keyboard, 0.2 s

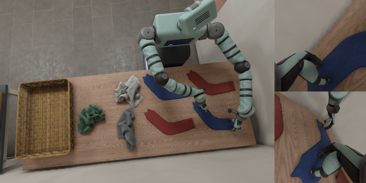R 474 1161 109, 0 100 0, 68 0 -73, 40, tips 13 13 104, 17 66 106, 4 66 106. L 691 1165 -22, 0 100 0, -5 0 100, 39, tips 13 -13 105, 17 -65 105, 4 -66 105. Base. Camera 1186, -1 98 20, 100 1 0

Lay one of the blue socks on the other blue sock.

R> f1 L> f1
